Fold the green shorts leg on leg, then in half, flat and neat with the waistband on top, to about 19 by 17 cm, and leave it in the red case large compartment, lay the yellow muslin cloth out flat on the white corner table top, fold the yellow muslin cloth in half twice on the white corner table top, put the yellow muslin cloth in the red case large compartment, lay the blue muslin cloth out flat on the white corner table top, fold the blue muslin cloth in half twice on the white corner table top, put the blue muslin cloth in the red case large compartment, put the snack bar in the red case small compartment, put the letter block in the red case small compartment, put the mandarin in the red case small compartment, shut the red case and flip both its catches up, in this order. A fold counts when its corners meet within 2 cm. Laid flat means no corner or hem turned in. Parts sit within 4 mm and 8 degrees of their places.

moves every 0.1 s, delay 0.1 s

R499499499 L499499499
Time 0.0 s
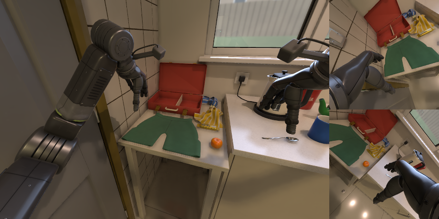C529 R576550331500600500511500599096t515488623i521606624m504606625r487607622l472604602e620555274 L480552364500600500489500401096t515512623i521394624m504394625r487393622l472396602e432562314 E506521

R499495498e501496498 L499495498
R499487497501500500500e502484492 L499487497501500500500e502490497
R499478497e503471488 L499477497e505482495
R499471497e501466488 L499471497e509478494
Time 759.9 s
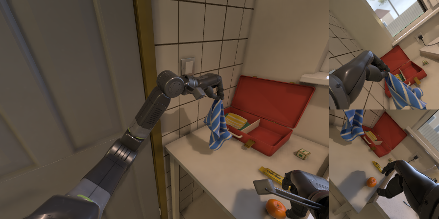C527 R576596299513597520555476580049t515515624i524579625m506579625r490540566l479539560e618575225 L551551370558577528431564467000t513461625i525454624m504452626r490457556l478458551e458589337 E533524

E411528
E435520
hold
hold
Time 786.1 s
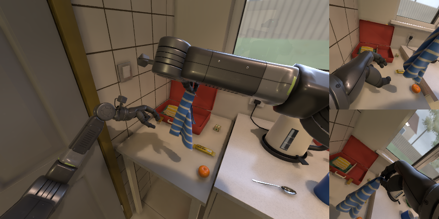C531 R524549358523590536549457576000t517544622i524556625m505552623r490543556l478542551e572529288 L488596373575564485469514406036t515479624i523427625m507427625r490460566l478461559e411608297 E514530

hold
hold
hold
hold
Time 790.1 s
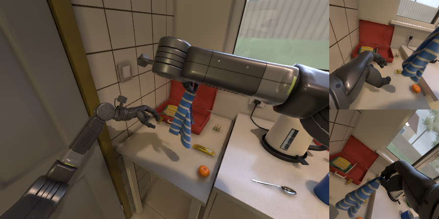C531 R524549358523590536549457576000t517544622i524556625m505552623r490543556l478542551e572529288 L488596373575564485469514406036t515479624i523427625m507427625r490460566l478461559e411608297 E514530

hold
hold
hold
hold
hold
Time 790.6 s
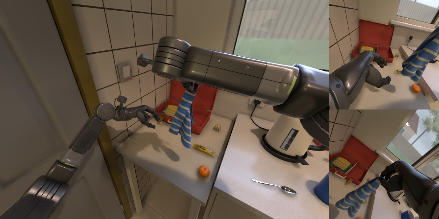C531 R524549358523590536549457576000t517544622i524556625m505552623r490543556l478542551e572529288 L488596373575564485469514406036t515479624i523427625m507427625r490460566l478461559e411608297 E514530

hold
hold
hold
hold
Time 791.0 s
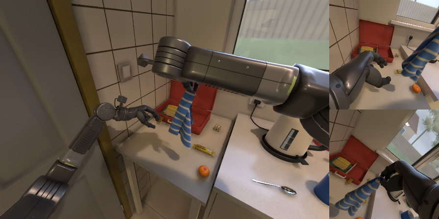C531 R524549358523590536549457576000t517544622i524556625m505552623r490543556l478542551e572529288 L488596373575564485469514406036t515479624i523427625m507427625r490460566l478461559e411608297 E514530

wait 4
R502499498500497500500
R502499498500494500500 L501498499499500499500
R502499497500491500500 L501498498499501498500
R502499497500488500500 L501499498499502498500
R503499497500486500500 L501499498499502498500
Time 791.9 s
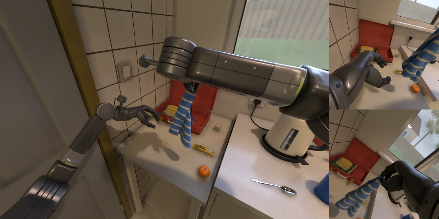C531 R524549358520590538541457580000t517544622i524556625m505552623r490543556l478542551e577530287 L488595373576562484469513406036t515479624i523427625m507427625r490460566l478461559e411608297 E514530

R503499496500485501500 L501499498499502498500
R502499496500484501500 L501499498499502498500
R502498496500484500500 L501499498498502498500
R502498496500484500500e522505492 L501499498498502498500
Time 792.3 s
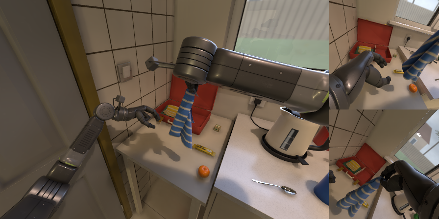C531 R524549357511591541523458587000t517544622i524556625m505552623r490543556l478542551e586533285 L488596372578560480467513407036t515479624i523427625m507427625r490460566l478461559e412608297 E514530

R503499496500484500500e521506492 L501498498499502498500
R503499496500485500500e522507491 L501499498499502498500
R503499497500485501500 L501499498498502498500
R502498497500484501500 L500499498498502498500
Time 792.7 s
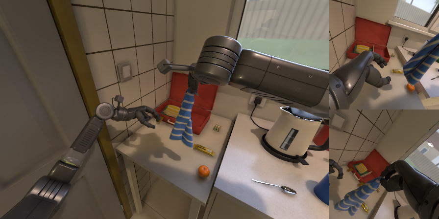C531 R524549357502591542504457590000t516544622i524556625m505552623r490543556l478542551e594536282 L488596372579557477464511407036t515479624i523427625m507427625r490460566l478461559e412608298 E514530

R503499497500484500500 L500499498499502498500
R503499496500484500500 L501499498499502498500
R502499496500485501500 L501499497499502498500
R503499497500485501500 L501499497498502498500
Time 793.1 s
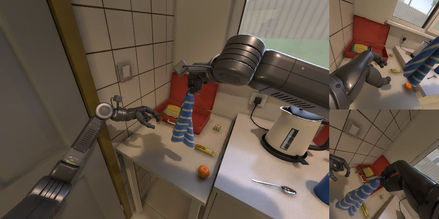C531 R524549356493591542484458589000t516544622i524556625m505552623r490543556l478542551e601540279 L488595371580554473462510408036t515479624i523427625m507427625r490460566l478461559e413609298 E514530

R502499497500484500500 L501499497498502498500
R503499497500484500500 L501499497498502498500
R502499497500484500500 L501499497499502498500
R503499497500484501500 L501499497498502498500
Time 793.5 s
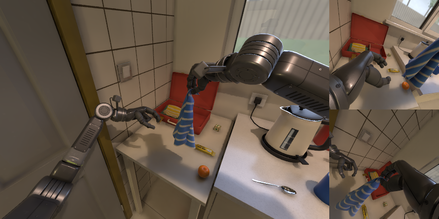C531 R525549355484591539465458584000t516544622i524556625m505553623r490543556l478542551e605544277 L488595371580551470460509409036t515479624i523427625m507427625r490460566l478461559e414609298 E514530

R502499497500484501500 L501499497498502498500
R503498497500485501500e505506497 L501499496498502498500
R502499498500485500500 L501499496499502498500
R502499498500484500500 L501499496499502498500
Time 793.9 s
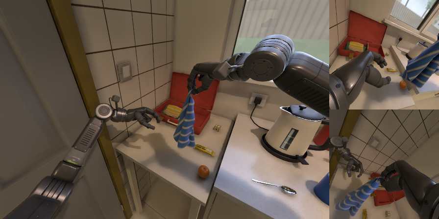C531 R525549354475591534448458574000t516544622i524556625m505553623r490543556l478542551e607547276 L488596369581548466457508410036t515479624i523427625m507427625r490460566l478461559e414610298 E514530

R501499497500484500500 L501498497499502498500
R502499497501484500500 L501499496498502498500
R502499497500484500500 L501499496498502498500
R502499497500484500500 L501499496498502498500
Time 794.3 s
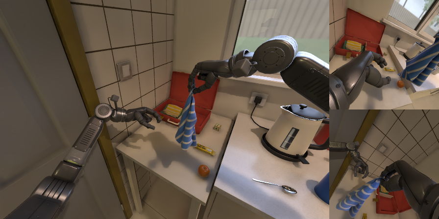C532 R523551355469591529433458561000t516544622i524556625m505553623r490543556l478542551e603553278 L486597371581545462454507412036t515479624i523427625m507427625r490460566l478461559e412612302 E514530

R501499497500485500500 L502499496
R502499498500485501500 L502500496499502499500
R501499497500484501500 L502499496498502499500
R502499498500484500500 L502499496498502498500
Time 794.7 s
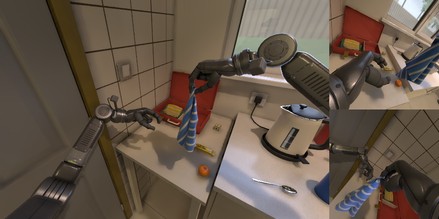C532 R523550354462590520421457543000t516544622i524556625m505553623r490543556l478542551e599557281 L487597369581542458452506413036t515479624i523427625m507427625r490460566l478461559e412613302 E514530

R501500498500484500500 L502499496498502498500
R501499498500484500500e485497509 L502499496
R501499497500484500500 L503499496499502499500
R501498497500485500500 L503499496499502499500
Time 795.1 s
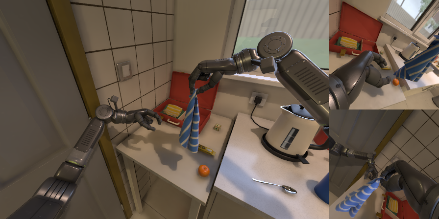C532 R523551354459590512414457527000t516544622i524556625m505553623r490543556l478542551e593556285 L487597368581540456450505414036t515479624i523427625m507427625r490460566l478461559e413612301 E514530

R502500497500485500500 L503500495498502499500
R502499498500485499500 L503499495498502498500
R501499497500485499500 L503499495498502498500
R500499497500485500500 L503499496499502499500
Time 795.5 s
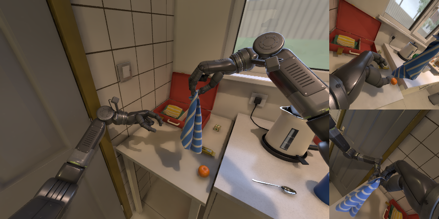C531 R526549351458591503410458507000t516544622i524556625m505553623r490543556l478542551e588552288 L491596364581536454449504414036t515479624i523427625m507427625r490460566l478461559e417611298 E514530

R501499497500486500500 L502499496499502499500
R501499498500489500500 L503499497
R501499498500492500500 L502499497499501499500
hold
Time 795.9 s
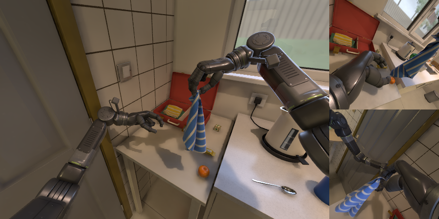C531 R526549350457590495410457491000t516544622i524556625m505553624r490543556l478542551e580549291 L491596363580535451447504415036t515479624i523427625m507427625r490460566l478461559e418612298 E514530

hold
R501499498500500499500
hold
hold
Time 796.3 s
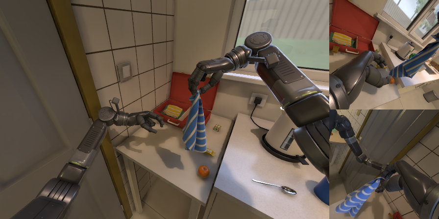C531 R526549350458591494410458488000t516544622i524556625m505553624r490543556l478542551e579548291 L491596363580534451447504416036t515479624i523427625m507427625r490460566l478461559e418612298 E514530

hold
hold
hold
hold
hold
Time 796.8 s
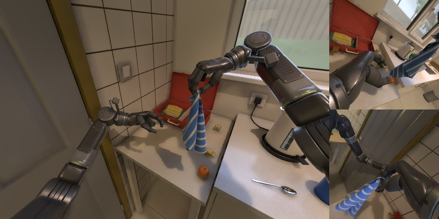C531 R526549350458591494410458488000t516544622i524556625m505553624r490543556l478542551e579548291 L491596363580534451447504416036t515479624i523427625m507427625r490460566l478461559e418612298 E514530

hold
hold
hold
hold
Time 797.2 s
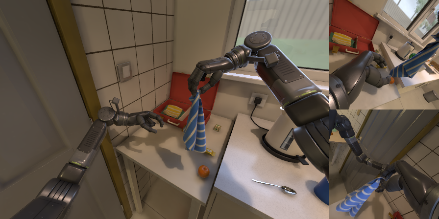C531 R526549350458591494410458488000t516544622i524556625m505553624r490543556l478542551e579548291 L491596363580534451447504416036t515479624i523427625m507427625r490460566l478461559e418612298 E514530

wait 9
L504498498498502500500t500498500i500502500m500502500
L508497498496503499500t500496500i500501500m500501500
L512496499494505498500t501490498i500503499m500504499r500499498l501500499
L514496499493507497500t500498500i500501500m500501500r500500501l501500500
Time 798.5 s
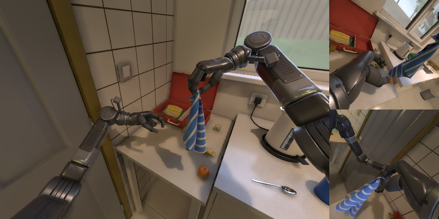C531 R526549350458591494410458488000t516544622i524556625m505553624r490543556l478542551e579548291 L494595363579530446443500418030t515474624i523429625m506429625r490460565l479461559e420611300 E514530

L516495498491508497500t500502500r500500501
L519495497490508497500l500500501
L519494497490508497500
L519494497491509498500t500501500
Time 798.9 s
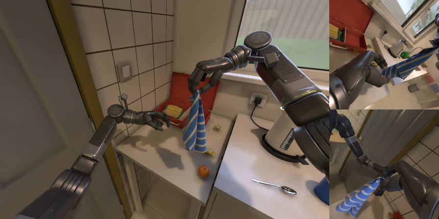C531 R526549350458591494410458488000t516544622i524556625m505553624r490543556l478542551e579548291 L500593362573519434434492425031t515476624i523430625m507430625r490460566l479461560e428608305 E514530

L520492497492509498500
L520491497492509498500
L520491496492508498500
L521491496492508498500
